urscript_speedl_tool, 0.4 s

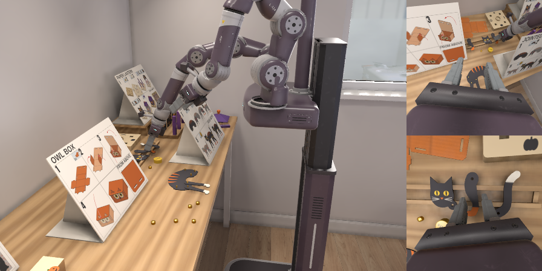R -262 639 1649, -39 92 -1, -2 0 100, 35. L -85 346 1280, -59 67 45, 61 0 79, 50. Base. Camera 1478, 0 33 94, 100 0 0

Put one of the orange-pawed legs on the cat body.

speedl(in_tool([-0.006, 0.002, 0.015, 0.00, -0.01, 0.00]), a=5) # right
rq_move(188) # right
speedl(in_tool([0.000, 0.000, 0.000, 0.00, 0.00, 0.00]), a=5) # left
rq_move(120) # left
set_base([0.000, 0.000, 0.000])
